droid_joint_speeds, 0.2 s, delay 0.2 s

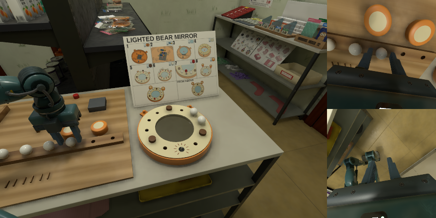R joints 127 80 -112 130 -75 98 54, 316 -315 157, 0 0 -100, -6 -100 0, 30. L joints 88 90 -93 118 -92 86 -123, 342 412 51, 0 -1 -100, 48 -88 1, 44. Torso joints 309. Base. Head 17 39. Camera 111 25 448, 74 23 -63, 30 -96 0

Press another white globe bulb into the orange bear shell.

[0.00, 0.00, 0.00, 0.00, 0.00, 0.00, 0.00, 0.73, 0.00, 0.00, 0.00, 0.00, 0.00, 0.00, 0.02, 0.60, 0.000, 0.000, 0.000, 0.00, 0.00, 0.00]
